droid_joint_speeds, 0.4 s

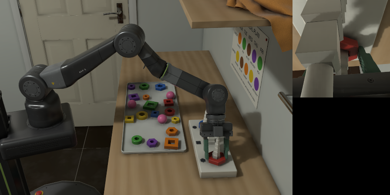R joints 26 71 45 -29 63 -85, 646 -450 853, -13 -42 -90, 96 -29 0, 59. Torso joints 463. Base. Camera 154 -1232 1619, 25 83 -50, 95 -30 -3

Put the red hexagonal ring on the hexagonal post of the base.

[0.00, 0.02, -0.01, 0.00, 0.00, 0.00, 0.32, 0.000, 0.000, 0.000, 0.000]
